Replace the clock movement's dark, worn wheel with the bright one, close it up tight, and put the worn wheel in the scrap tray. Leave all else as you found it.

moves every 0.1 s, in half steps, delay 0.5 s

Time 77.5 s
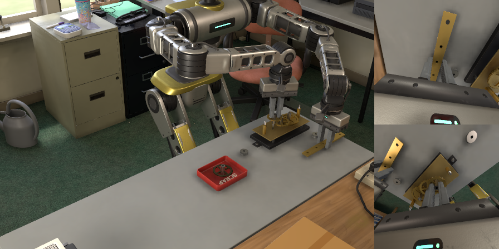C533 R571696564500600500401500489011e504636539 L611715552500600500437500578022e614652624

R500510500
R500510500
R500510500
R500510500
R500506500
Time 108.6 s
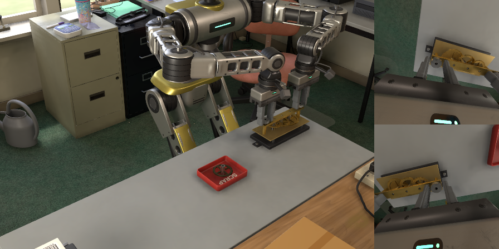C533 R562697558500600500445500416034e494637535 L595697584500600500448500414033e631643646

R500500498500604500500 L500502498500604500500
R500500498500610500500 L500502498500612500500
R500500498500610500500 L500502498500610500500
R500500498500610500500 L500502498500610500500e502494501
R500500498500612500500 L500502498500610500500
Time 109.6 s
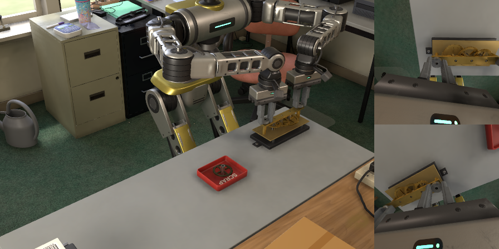C533 R562697558501600500401500490024e494637536 L595697584500600500401500486023e631643647

R500500498500610500500e502492501 L498502499500610500500e501494498
R500500498500612500500 L498502499500610500500
R498500499500612500500 L498502499500610500500
R498500499500610500500 L498502499500610500500
R498500499500610500500e498490500 L498502499500610500500
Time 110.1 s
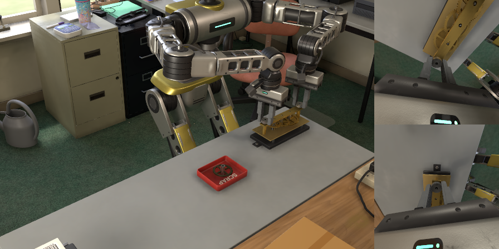C533 R562697558500600500433500574024e494636536 L595697584500600500430500572023e631644647

R498500499500610500500 L498502499500612500500
R498500499500610500500 L498502499500612498500e500496498
R498500499500610500500 L498502500500610498500
R498500500500610500500 L498502500500610500500
R500500500500610500500 L498502500500610500500
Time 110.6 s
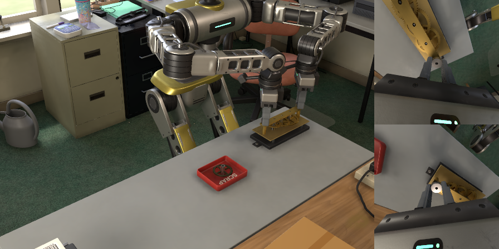C533 R562697558500600500530500595024e494634536 L595697584500600500526500596023e631643646

R500500500500610500500e498490500 L498502500500610500500e500498500
R500500500500604500500 L498502500502604500500
R500500500500566500500 L498502500502566500500
hold
hold
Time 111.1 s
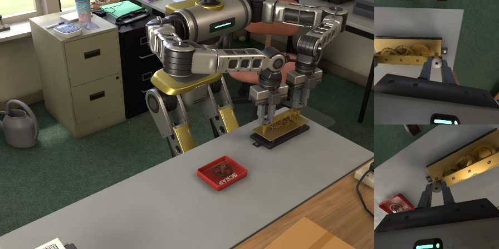C533 R562697558500600500597500522024e494633536 L595697584500600500597500526023e631644646

L500502500500500500500
hold
R500500500500492500510 L500502500500492500510
R500500500500456500509 L500502500500454500500
R500500500500416500500 L500500500500416500500
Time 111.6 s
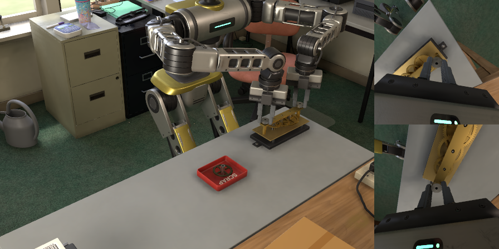C533 R562697558500600500596500473024e494632536 L595697584500600500597500476023e631643646

R500500500502398500500 L500498500500398500500e500496498
R498502500500396500500 L500500500500394500500
R500502498500396500500e500502500 L500500500500394500500
R500500500500394500500 L500500500500396500500
R500498500500394500500 L500500500500396500500e500496498
R500500500500394500500 L500500500500394500500
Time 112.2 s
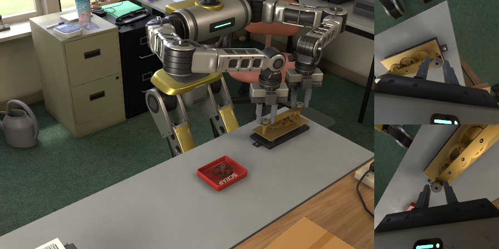C533 R562697558500600500597500525033e494633536 L595697584500600500596500528033e631643646

R500500500500394500500 L500500500500394500500
R500500500500396500500 L500500500500394500500
R500500500500396500500 L500500500500394500500e502494501
R500500500500394500500 L500500500500396500500
R500500500500394500500e500500500 L500500500500396500500
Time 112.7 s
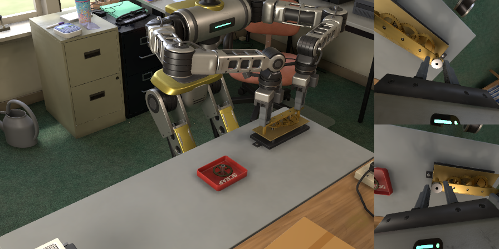C533 R562697558500600500532500595033e494634536 L595697584500600500528500596033e631643646

R500500500500394500500 L500500500500394500500
R500500500500394500500 L500500500500394500500
R500500500500396500500 L500500500500394500500
R500500500500396500500 L500500500500394500500e502496501
R500500500500410500467 L500500500500410500467
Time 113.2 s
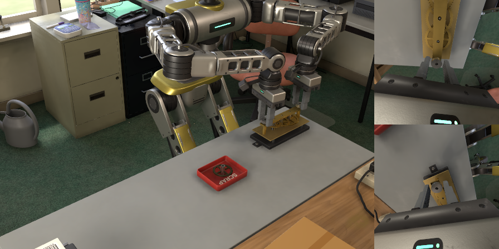C533 R562697558500600500438500578033e494636536 L595697584500600500435500576033e631643646

R500500500500484500500 L500500500500486500500
R500500500500564502500e502490501 L500500500500566500500
R500500500500602502500 L498500500500602500500
R500502500500608500500 L500500500500608500500
R500502500500608500500 L500500500500608500500e500498500
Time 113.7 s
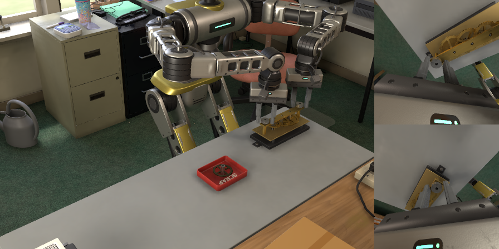C533 R562697558501600500400501495024e494637536 L595697584500600500400500491028e631643646

R500502500500602500500 L500500500500602500500
R500502500500564500500 L500500500500564500500
R500502500500522500500
hold
hold
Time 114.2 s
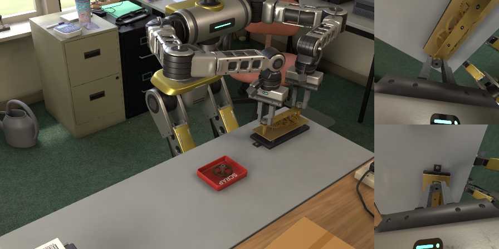C533 R562697558500600500436500577023e494636536 L595697584500600500433500574025e631643646

R500502500500514500500 L500500500500516500500
R500502500500530500500 L500500500500532500500
R500502500500536500500 L500500500500536500500
R500502500500536500500 L500500500500536500500
R500502500500536500500 L500500500500536500500
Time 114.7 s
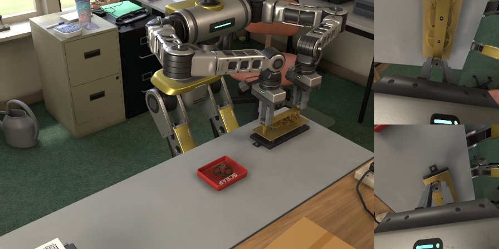C533 R562697558500600500451500587023e494635536 L595697584500600500448500585025e631644646

R500502500500536500500 L500500500500536500500
R500502500500536500500 L500500500500536500500e500492498
R500500500500536500500 L500500500500536500500
R500500498500538500500 L500500500500536500500
R500500498500538500500 L500500500500536500500
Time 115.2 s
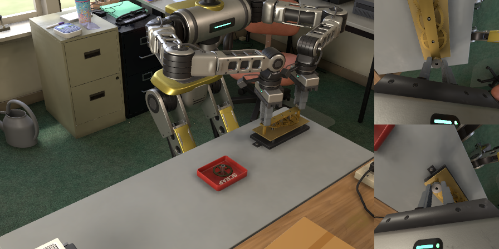C533 R562697558500600500481500598023e494635536 L595698584500600500478500598025e631644646

R500500498500536500500 L500500500500536500500
R500500498500538500500e502494501 L500500500500538500500
R500500498500538500500 L500500500500538500500
R500500500500492500500 L500500500500492500500
hold
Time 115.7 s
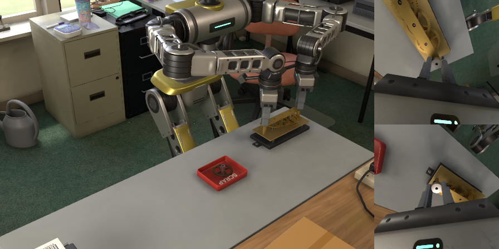C533 R562697558500600500516500599023e494635536 L595698584500600500512500599025e631643646

hold
hold
hold
R500500500500504500500 L500500500500506500500
R500500500500512500500 L500500500500514500500
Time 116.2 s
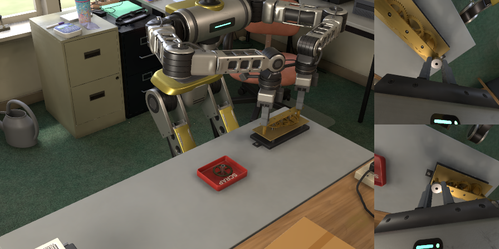C533 R562697558500600500527500596023e494635536 L595698584500600500523500597025e631644647

R500500500500520500500 L500500500500518500500
R500500500500520500500 L500500500500518500500
R500500500500514500500 L500500500500512500500
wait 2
L500500500500516500500
L500500500500532500500
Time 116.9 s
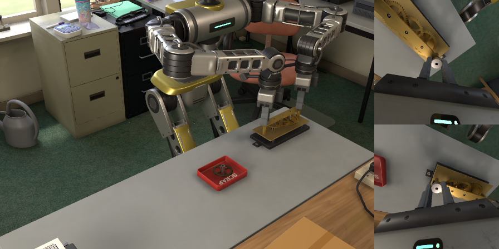C533 R562697558500600500535500594023e494635536 L595698584500600500532500595025e631644647

L500500500500538500500
L500500500500536500500
L500500500500536500500
L500500500500538500500
L500500500500538500500e500492498
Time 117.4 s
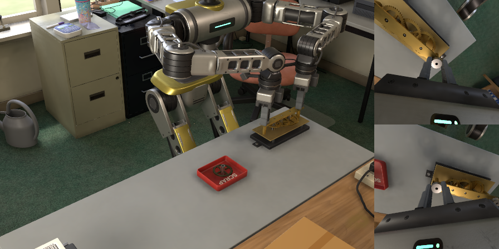C533 R562697558500600500538500593023e494635536 L595698584500600500543500590024e631644647

L498500500500538500500
R500500500500500500500 L500500500500492500500
L500500500500476500500
hold
hold
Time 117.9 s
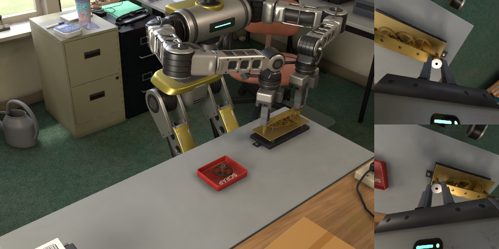C533 R562697558500600500538500593023e494635536 L595698584500600500571500571023e631643646

hold
L500500500500504500500
L500500500500512500500
L500500500500520500500
L500500500500520500500
L500500500500514500500
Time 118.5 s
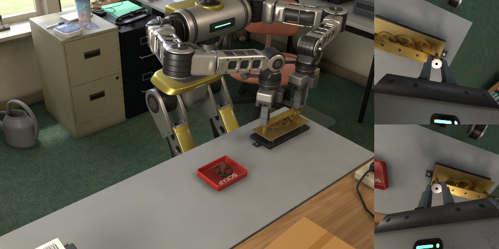C533 R562697558500600500538500593023e494635536 L595698584500600500571500571023e631643646

hold
hold
R500500500500500500517 L500500500500504500517
hold
hold
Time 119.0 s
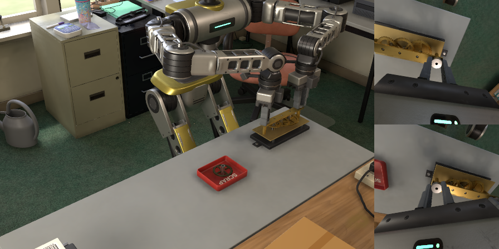C533 R562697558500600500538500593023e494635536 L595698584500600500578500563023e631644646

hold
R500498500 L500496500
R500482500 L500482500
R498464500 L500464502
R488446501 L501448512
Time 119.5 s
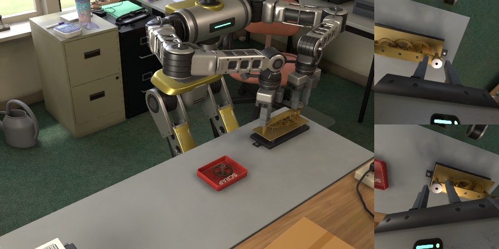C533 R562697558500600500538500593040e494635536 L595698584500600500579500561040e631644646

R475438500500500500530 L504438524500500500530
R452442500 L508442546
R433452503 L511452565
R427458504 L511458574
R430464501 L510464570
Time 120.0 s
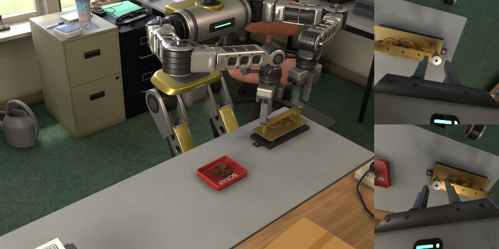C533 R561690558500600500538500593040e492631536 L595690585500600500579500561040e632640647

R447474501 L508474554
R463484501 L505484534
R484492500 L504492515
hold
R500500500 L500500500
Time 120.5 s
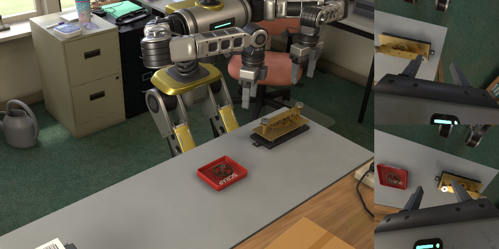C533 R543676559501600500538500592070e476626535 L598676603500600500579500561070e636635662

hold
L500500500
hold
hold
hold
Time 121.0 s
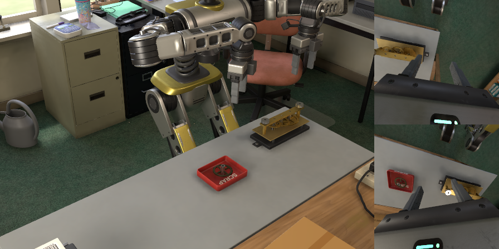C533 R540675559500600500538500593070e472626535 L599675606500600500579500561070e637635666

hold
hold
hold
hold
hold
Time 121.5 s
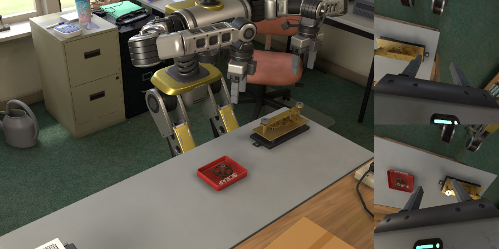C533 R539675559500600500538500593070e471626535 L599675606500600500579500561070e637635666

done
